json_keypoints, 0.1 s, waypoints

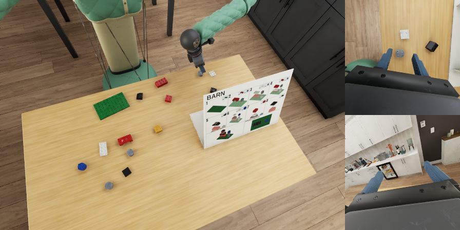R 689 -380 677, 99 15 -7, 14 -98 -14, 110. L 536 330 82, 13 44 -89, 96 -27 0, 54. Camera 1038 -111 857, -35 21 -91, 39 92 6
{"right": {"points": [570.6, -397.9, 686.1, 680.2, -316.6, 686.5, 697.8, -444.1, 668.4]}, "left": {"points": [521.2, 277.6, 188.3, 571.8, 320.4, 81.7, 500.8, 340.0, 81.4]}}

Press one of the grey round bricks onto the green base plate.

{"right": {"points": [570.3, -397.9, 687.0, 679.9, -316.5, 687.4, 697.5, -444.1, 669.4]}, "left": {"points": [516.4, 271.4, 169.7, 565.8, 315.3, 63.0, 494.3, 333.2, 62.7]}}
